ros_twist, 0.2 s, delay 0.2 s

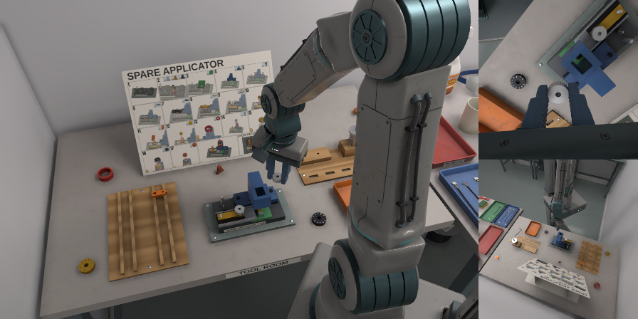R 303 -221 979, 0 -1 -100, 100 -3 0, 23. Base. Camera 102 371 1677, 31 -62 -72, -90 -43 -2

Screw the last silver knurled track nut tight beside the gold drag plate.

twist: {linear: {x: 0.178, y: 0.123, z: -0.055}, angular: {x: 0.02, y: 0.02, z: 1.57}}
gripper: {position: 0.000}
cmd_vel: {linear: {x: 0.000, y: 0.000}, angular: {z: 0.00}}
